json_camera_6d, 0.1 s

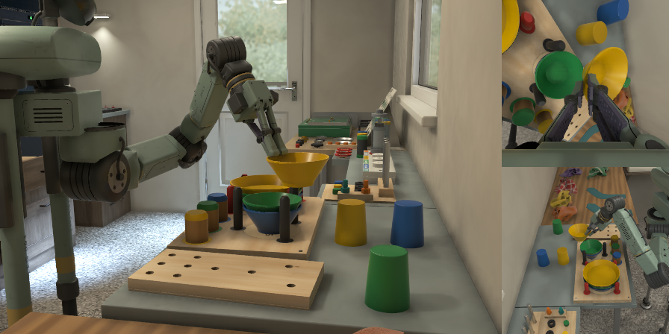R 47 -35 1093, 41 87 -26, 56 -47 -68, 7. Base. Camera 351, -1 -98 -18
{"arm": {"position": [0.047, -0.035, 1.093], "rotation": [0.718, -0.137, 0.682, 0.561, -0.466, -0.685], "gripper": 0.007}, "base": [0.000, 0.000, 0.000]}

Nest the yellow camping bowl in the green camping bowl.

{"arm": {"position": [0.014, -0.033, 1.121], "rotation": [0.731, -0.129, 0.671, 0.555, -0.459, -0.693], "gripper": 0.000}, "base": [0.000, 0.000, 0.000]}
